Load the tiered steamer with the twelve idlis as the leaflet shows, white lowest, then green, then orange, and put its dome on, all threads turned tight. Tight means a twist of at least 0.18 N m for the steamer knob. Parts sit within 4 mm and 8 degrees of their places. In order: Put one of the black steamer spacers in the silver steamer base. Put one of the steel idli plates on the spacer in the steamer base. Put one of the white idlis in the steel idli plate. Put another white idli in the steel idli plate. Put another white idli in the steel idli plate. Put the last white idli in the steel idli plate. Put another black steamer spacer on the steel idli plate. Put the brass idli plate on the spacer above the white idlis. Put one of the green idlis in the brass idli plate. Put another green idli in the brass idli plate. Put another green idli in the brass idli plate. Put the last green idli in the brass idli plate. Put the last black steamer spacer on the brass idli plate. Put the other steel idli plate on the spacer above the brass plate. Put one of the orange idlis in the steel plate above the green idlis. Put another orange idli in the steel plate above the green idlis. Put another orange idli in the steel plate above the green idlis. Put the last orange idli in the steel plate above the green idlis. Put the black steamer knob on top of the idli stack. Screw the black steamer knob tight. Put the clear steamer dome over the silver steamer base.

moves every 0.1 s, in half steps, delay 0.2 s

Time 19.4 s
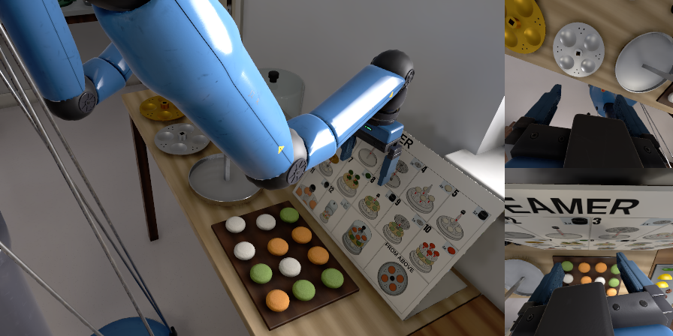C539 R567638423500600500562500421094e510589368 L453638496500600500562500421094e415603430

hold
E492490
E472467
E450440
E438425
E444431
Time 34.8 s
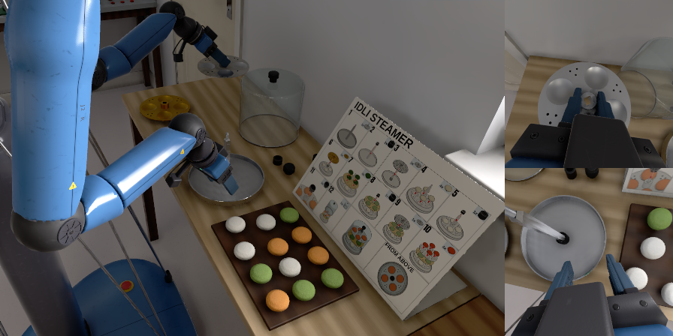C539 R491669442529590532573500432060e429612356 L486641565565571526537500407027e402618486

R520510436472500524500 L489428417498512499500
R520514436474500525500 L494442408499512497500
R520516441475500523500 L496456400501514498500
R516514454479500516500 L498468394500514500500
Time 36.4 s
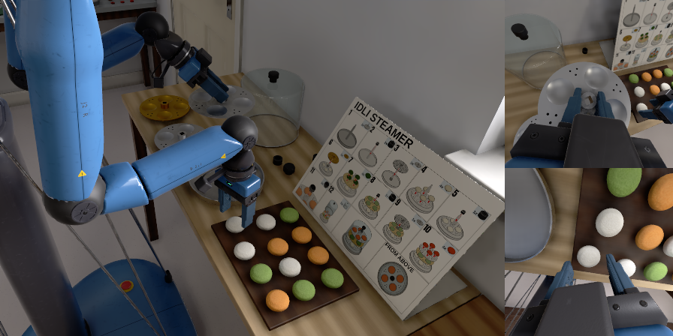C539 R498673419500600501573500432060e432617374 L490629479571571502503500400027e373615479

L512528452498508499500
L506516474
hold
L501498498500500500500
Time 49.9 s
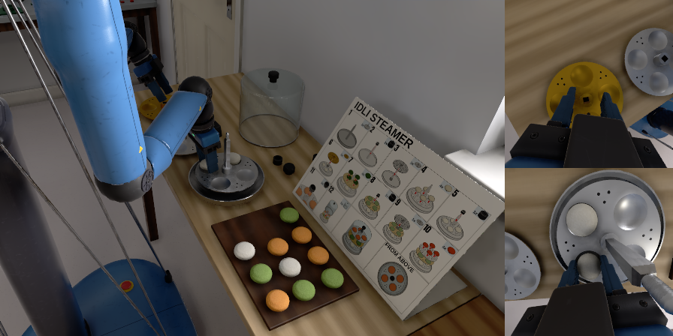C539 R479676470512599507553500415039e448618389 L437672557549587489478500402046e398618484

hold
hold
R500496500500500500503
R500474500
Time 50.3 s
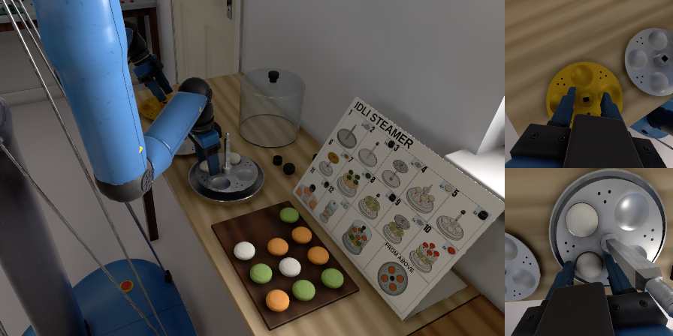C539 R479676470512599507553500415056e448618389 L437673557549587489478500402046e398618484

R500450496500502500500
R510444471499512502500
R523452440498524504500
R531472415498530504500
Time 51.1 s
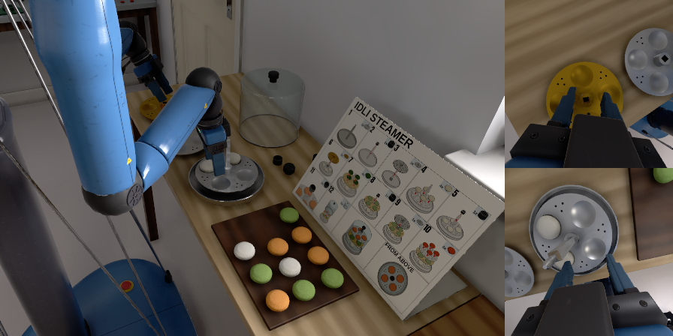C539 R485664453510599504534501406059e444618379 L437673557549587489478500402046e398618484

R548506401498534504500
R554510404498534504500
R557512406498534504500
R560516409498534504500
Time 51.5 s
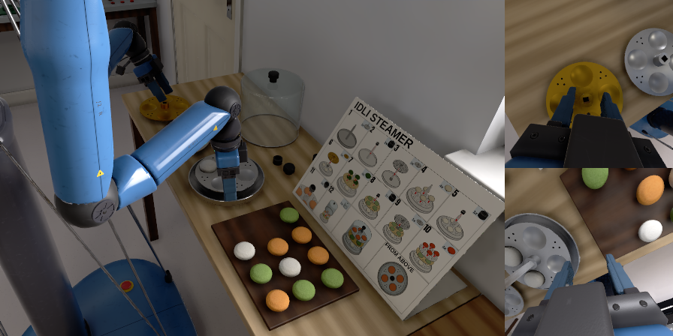C539 R497665428507600501506501400059e435617373 L437672557549587489478500402046e398618484

R563518413498534504500
R568518415499534502500
R570520416499532502500
R570520421498532504500
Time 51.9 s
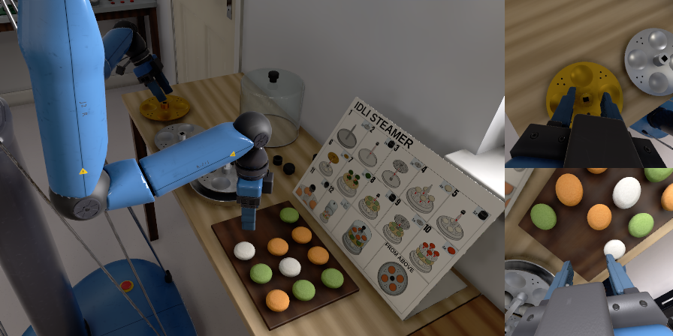C539 R510668409503600500480501402059e436617379 L437672557549587489478500402046e398618484

R566520425498530504500
R554516440499524502500
R539510457500518500500
R519504478
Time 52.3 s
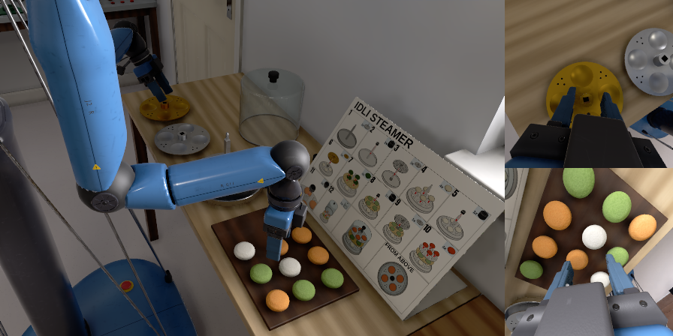C539 R525673393500600500458500409059e446618383 L437672557549587489478500402046e398618484

R505500494
hold
R500500500500500500500
R500504500
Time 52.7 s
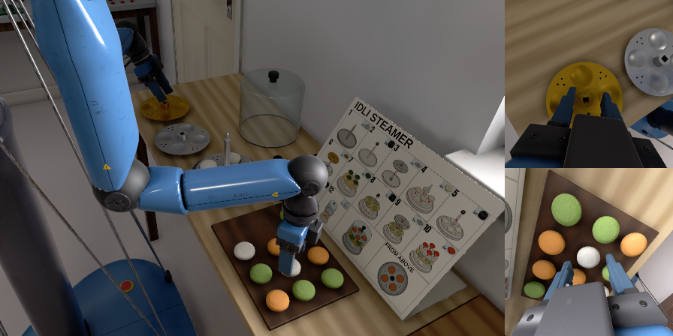C539 R528673389500600500453500412059e449618383 L437672556549587489478500402046e398618484

R502518501
R502532501
R499536502
R497532501
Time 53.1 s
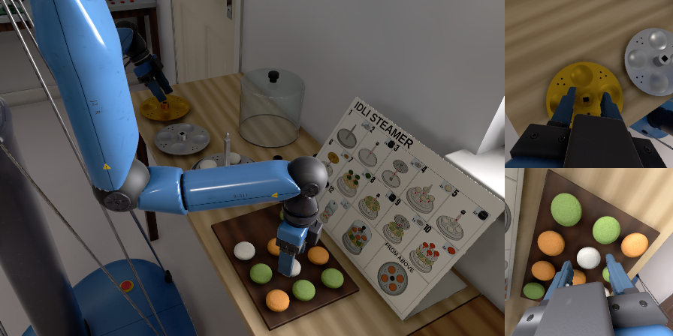C539 R529676389500600500453500412059e449618383 L437672556549587489478500402046e398618484

R497520501
R500506500
hold
R500498500500500500479
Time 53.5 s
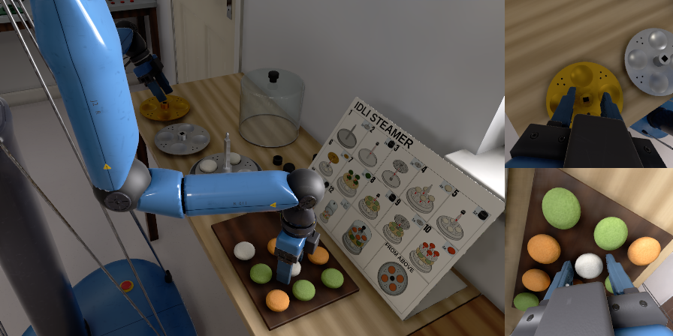C539 R528682389500600500453500412059e449618383 L437672557549587489478500402046e398618484

hold
hold
hold
hold
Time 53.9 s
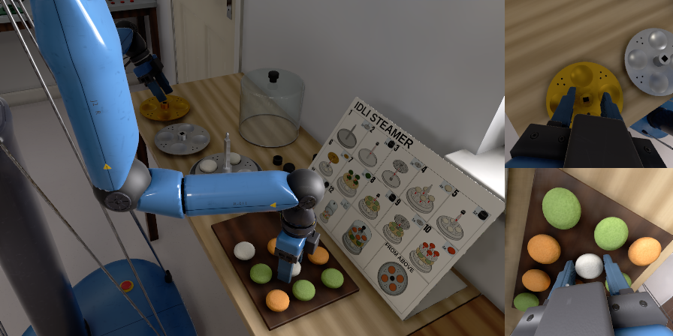C539 R528682389500600500453500412046e449618383 L437672557549587489478500402046e398618484

hold
R500496500
R500476500
R498456504
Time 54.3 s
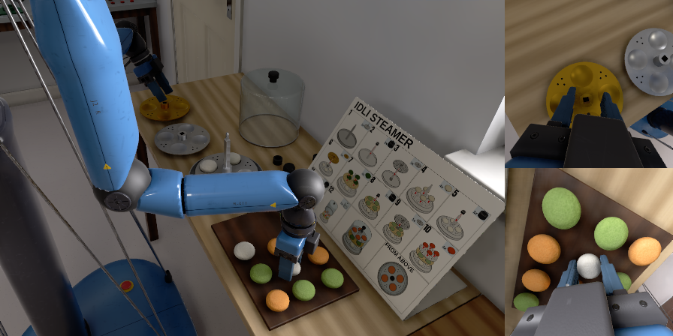C539 R528682389500600500453500412040e449618383 L437672557549587489478500402046e398618484

R491454527
R483464554
R476478577
R471492591
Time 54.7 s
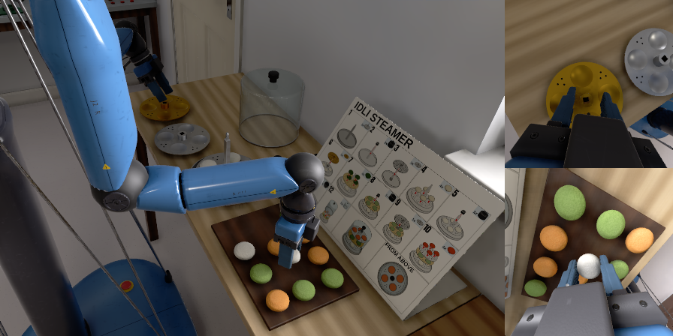C539 R527673393500600500453500412039e448618383 L437672556549587489478500402046e398618484

R469498594
R471500595
R470500597
R470500597
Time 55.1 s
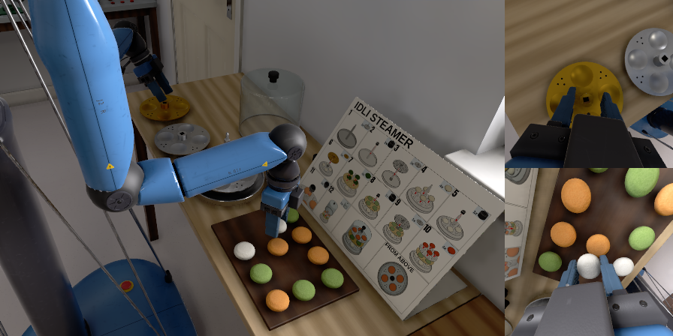C539 R520671415500600500453500412039e447618383 L437673557549587489478500402046e398618484

R471500595
R471500595
R470500597
R470500597
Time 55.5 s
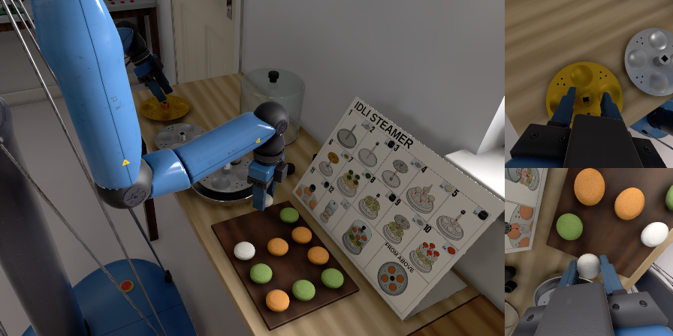C539 R513671436500600500453500412039e450618386 L437672556549587489478500402046e398618484

R470500592
R473500587
R480498568
R486498547
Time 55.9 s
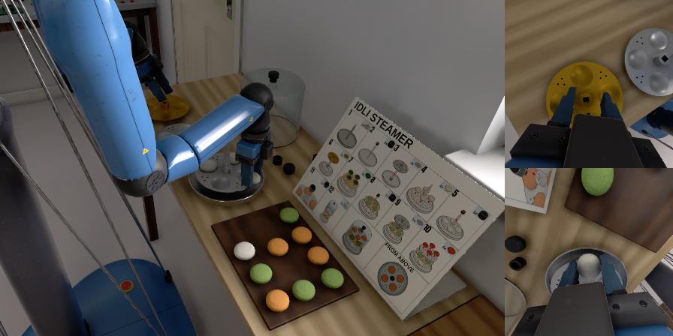C539 R506672456500600500453500412039e455617394 L437673557549587489478500402046e398618484

R492500525
hold
hold
hold
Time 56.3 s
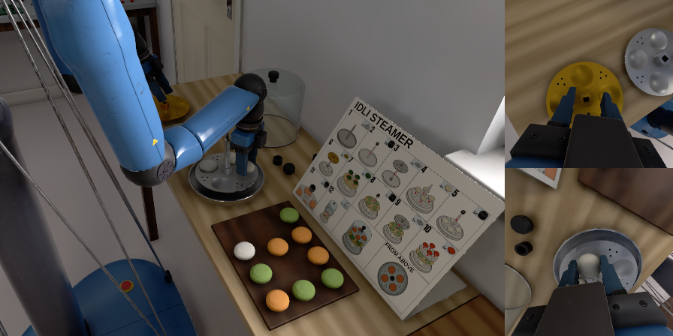C539 R504672463500600500453500412039e457616398 L437673557549587489478500402046e398618484

R501510498
R501522498
R500524500
R500520500500500500517
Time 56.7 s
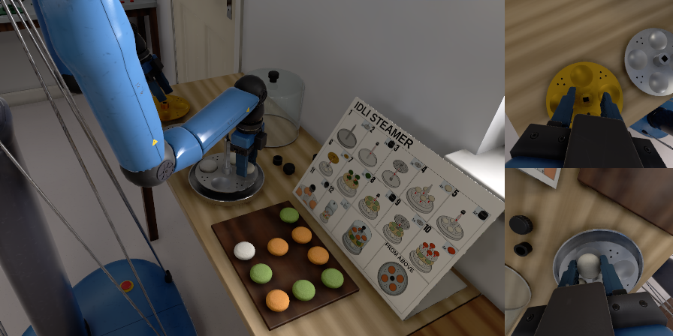C539 R504674462500600500453500412039e457616398 L437673557549587489478500402046e398618484

hold
hold
R500500500
hold
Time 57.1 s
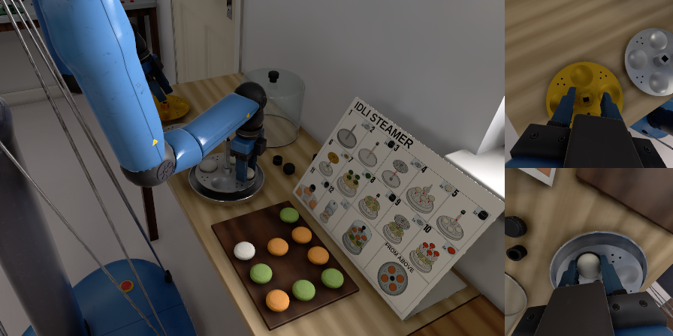C539 R504677462500600500453500412052e457616398 L437672557549587489478500402046e398618484

hold
R500496500500500500503
R500474496
R499454484499498497500
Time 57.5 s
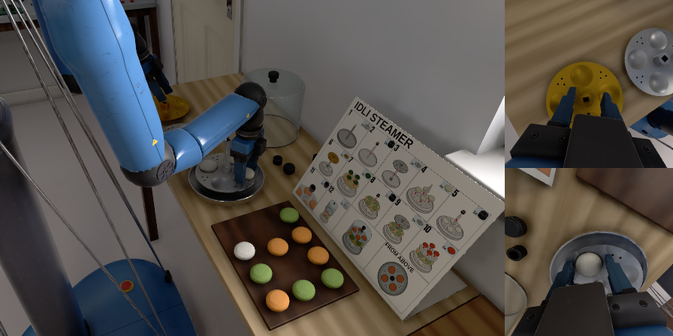C539 R504677462500600500453500412059e457616398 L437673557549587489478500402046e398618484

R498458450496494494500
R499470415495490491500
R499480397495488488500
R499488393493488488500
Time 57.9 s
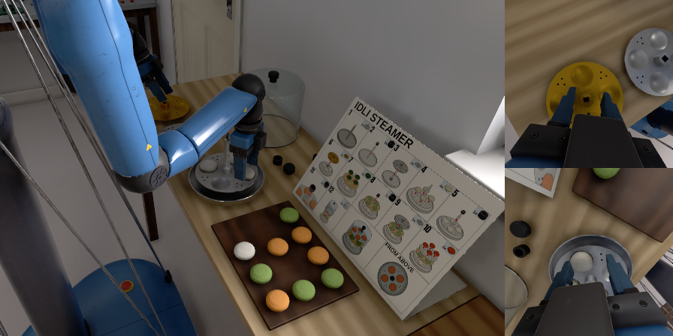C539 R504669455503600499456500410059e455617394 L437673557549587489478500402046e398618484

R498498390493488488500
R500506391493488488500
R499512393493488488500
R499516393494488486500
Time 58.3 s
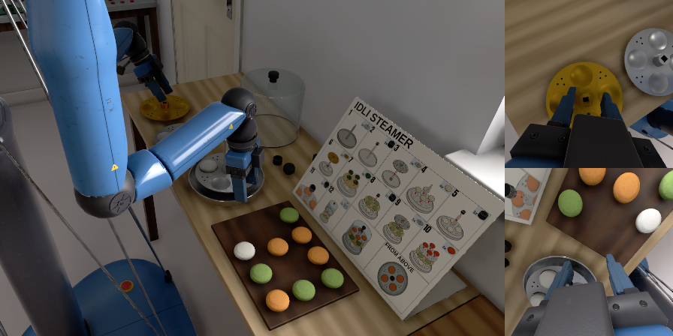C539 R504667429514599496466501406059e439618376 L437672556549587489478500402046e398618484

R500518395495488487500
R498520403495488487500
R499518424496490489500
R500514446497494492500
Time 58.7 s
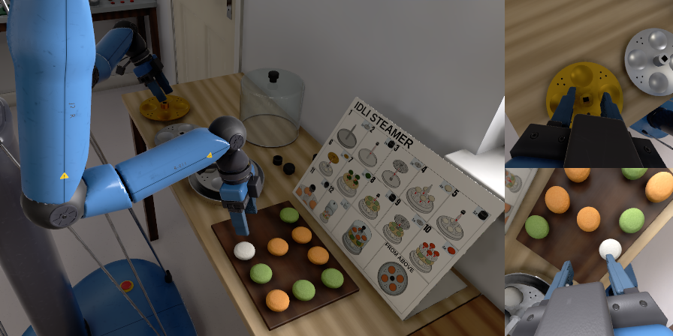C539 R505670409522597495473501404059e426615370 L437672556549587489478500402046e398618484

R500508473
hold
R501500498
hold
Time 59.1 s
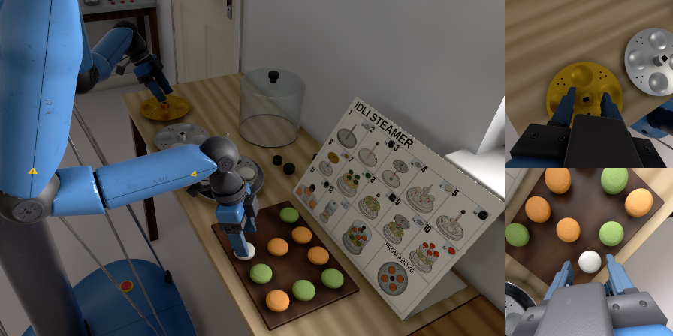C539 R505673399527596494477501403059e416612370 L437673557549587489478500402046e398618484

R501502498
R500518500
R500534500498498499500
R500538500
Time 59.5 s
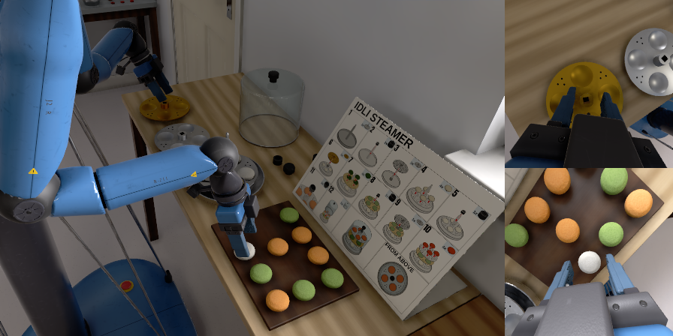C539 R505674399527596494477501403059e416612370 L437672556549587489478500402046e398618484

R500532500
R500518500
R500506500
R500500500499500502500
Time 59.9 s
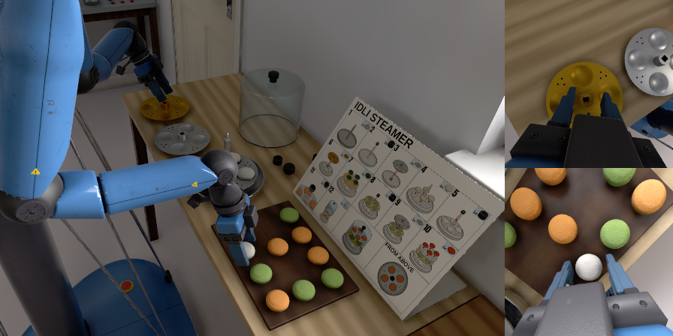C539 R505681399527596494478500402059e417612370 L437672557549587489478500402046e398618484

R500500500499500502479
hold
hold
R500498500
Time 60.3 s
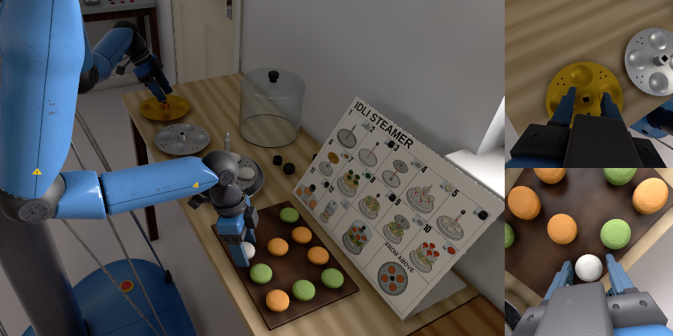C539 R505681399527596493478499402058e418612370 L437672557549587489478500402046e398618484

hold
hold
R499496502
R497476505500498500500
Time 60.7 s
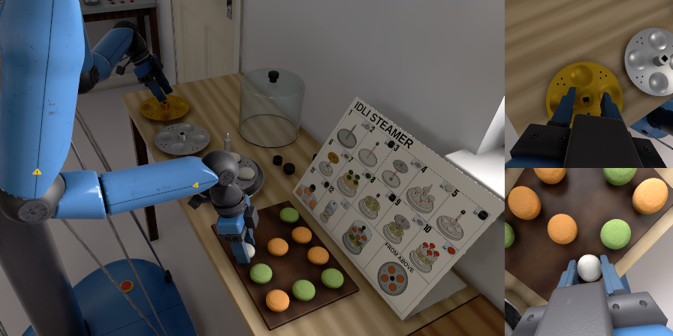C539 R505681399527596493478499402040e417612370 L437672556549587489478500402046e398618484

R495456515500494500500
R488458543500482500500
R481470571500470500500
R478482585500464500500
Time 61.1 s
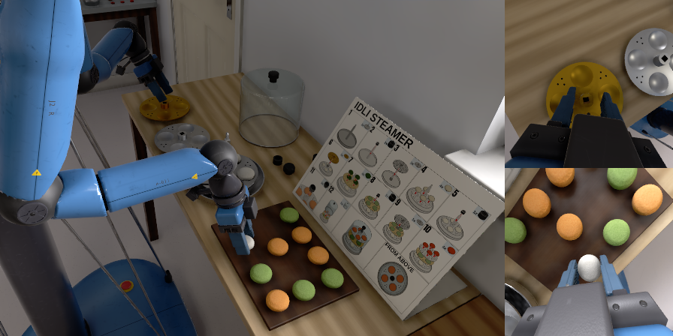C539 R504675402527596494482499402039e417612369 L437672557549587489478500402046e398618484

R476492591502464501500
R475496592502464501500
R476496591502462501500
R476496591502462501500
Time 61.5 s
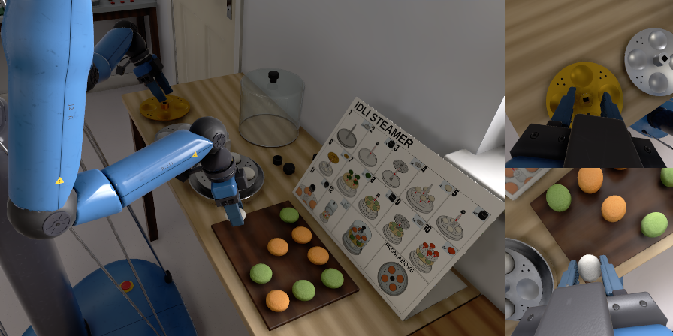C539 R498671423528596502511499401039e427614363 L437672556549587489478500402046e398618484

R473498591502462501500
R474500590502462501500
R476500586502464501500
R482500569501472503500
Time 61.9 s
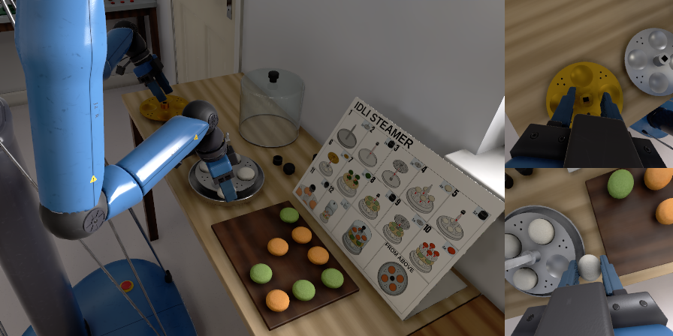C539 R493671440526596510536500407039e435616365 L437672557549587489478500402046e398618484

R487500549499480502500
R492498525500490500500
hold
R500500500502500501500
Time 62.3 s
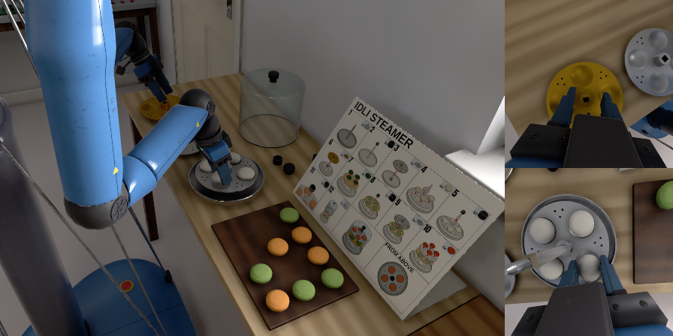C539 R489671453524596514553499415039e441617372 L437673557549587489478500402046e398618484

R500500500
R500502500
R500510500
R500520500
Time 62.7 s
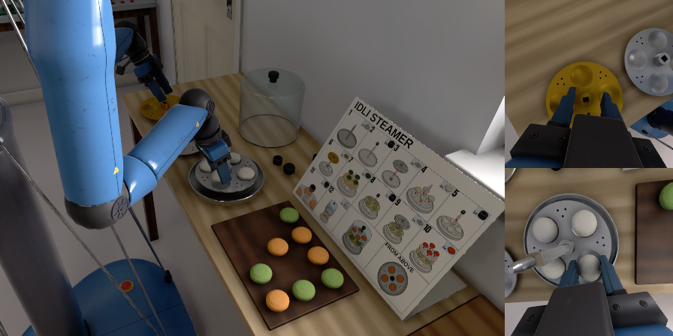C539 R489671454523596515553500415039e441617372 L437672556549587489478500402046e398618484

R500522500
R498520499500500500518
R500510500
hold
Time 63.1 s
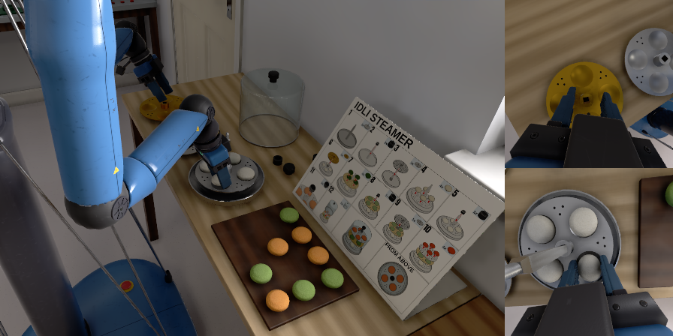C539 R488675454523596515553500415039e441617372 L437672557549587489478500402046e398618484

hold
hold
hold
R500496500
